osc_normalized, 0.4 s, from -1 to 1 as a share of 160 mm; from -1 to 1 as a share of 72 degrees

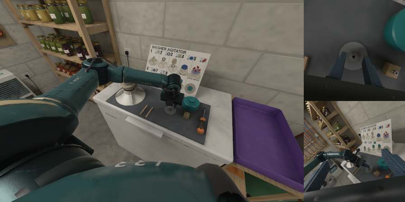R 401 -224 1223, 50 86 -7, 80 -49 -35, 110. L 528 139 906, 31 4 -95, 12 -99 0, 34. Camera 102 39 1351, 63 34 -70, 47 -88 0

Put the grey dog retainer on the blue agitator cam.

[0.000, 0.000, 0.000, 0.000, 0.000, 0.000, -1.00, 0.010, -0.004, -0.103, 0.000, 0.000, 0.000, 0.37]
